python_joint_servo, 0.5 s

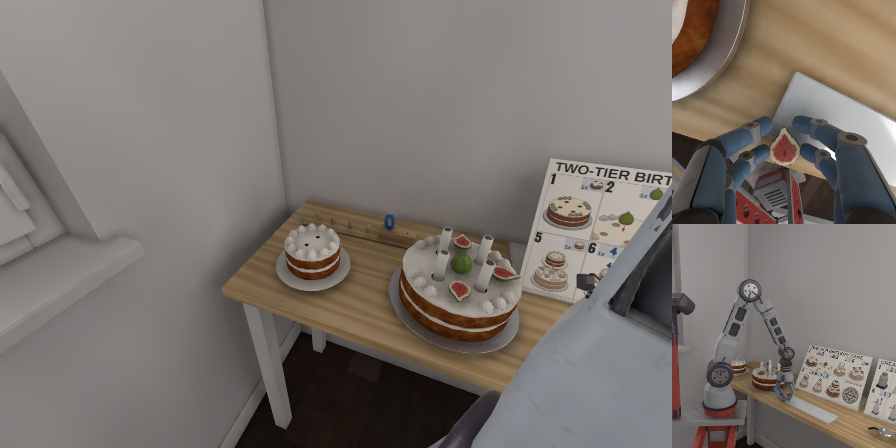R joints 78 14 139 0 26 36, 383 -341 31, 0 -1 -100, -41 -91 1, 20, tips 18 -19 145, 18 17 144, -18 25 146, -18 -24 146. Torso joints 297. Base. Head -26 34. Camera 323 152 507, 74 -36 -57, -43 -90 0
arm.servo_j([1.369, 0.243, 2.430, -0.005, 0.462, 0.634])
arm.gripper.move(0.020)
arm.move_thumb(0.018, -0.019, 0.145)
arm.move_index(0.018, 0.017, 0.144)
arm.move_middle(-0.018, 0.025, 0.146)
arm.move_ring(-0.018, -0.024, 0.146)
torso.move(0.297)
base.move(0.000, 0.000, 0.000)
head.move(-0.449, 0.602)

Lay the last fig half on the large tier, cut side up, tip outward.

arm.servo_j([1.363, 0.085, 2.363, 0.000, 0.691, 0.617])
arm.move_middle(-0.018, 0.017, 0.144)
arm.move_ring(-0.018, -0.017, 0.144)
